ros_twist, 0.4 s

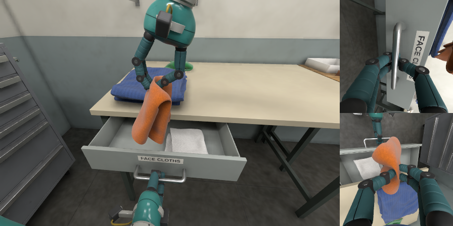R 481 72 943, 0 31 -95, -1 95 31, 5, tips 0 -10 143, 12 12 146, -12 12 145. L 417 65 689, 95 0 -31, 31 2 95, 0, tips 0 2 143, 12 0 145, -12 -1 144. Base. Head 6 34. Camera 196 9 1060, 82 8 -56, 10 -99 0

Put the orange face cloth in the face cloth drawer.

right_twist: {linear: {x: 0.014, y: 0.090, z: -0.033}, angular: {x: 0.09, y: 0.00, z: 0.00}}
right_gripper: {position: 0.000}
right_thumb: {thumb_x: 0.000, thumb_y: 0.000, thumb_z: 0.000}
right_index: {index_x: 0.000, index_y: 0.000, index_z: 0.000}
right_middle: {middle_x: 0.000, middle_y: 0.000, middle_z: 0.000}
left_twist: {linear: {x: -0.068, y: 0.000, z: 0.001}, angular: {x: 0.00, y: 0.00, z: 0.00}}
left_gripper: {position: 0.000}
left_thumb: {thumb_x: 0.000, thumb_y: 0.000, thumb_z: 0.000}
left_index: {index_x: 0.000, index_y: 0.000, index_z: 0.000}
left_middle: {middle_x: 0.000, middle_y: 0.000, middle_z: 0.000}
cmd_vel: {linear: {x: 0.000, y: 0.000}, angular: {z: 0.000}}
head: {pan: 0.00, tilt: 0.00}
